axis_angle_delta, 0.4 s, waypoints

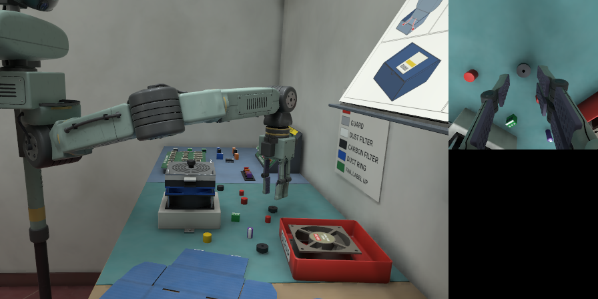R 793 18 66, 0 0 -100, 65 -76 0, 39. Base. Camera 592 -880 366, 7 98 -21, 100 -6 3

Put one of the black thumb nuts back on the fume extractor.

position: 0.1 0.0 -4.5; rotation: 0.51 -0.59 0.63 0.1; gripper: 4.0
base: 0.0 0.0 0.0
